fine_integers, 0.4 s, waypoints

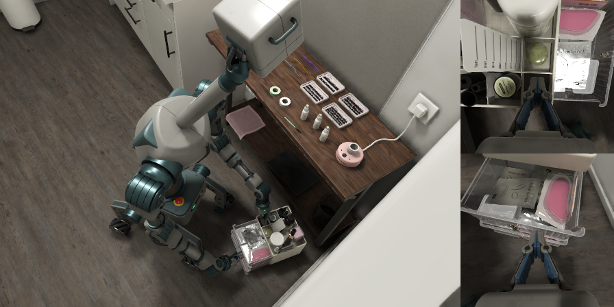R 437 -90 124, 37 61 -70, 86 -51 1, 0. L 479 113 168, 26 -26 -93, -71 -71 0, 0. Base. Camera 536 -558 1772, -20 51 -84, 91 41 3
43705,-8986,12374,-22492,-12947,-9515,0,47947,11323,16809,27306,-11302,5155,0,0,0,0

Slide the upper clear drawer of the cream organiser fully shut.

44216,-8421,12342,-22500,-12942,-9510,0,47966,11311,16152,27305,-11304,5173,0,9,1,1
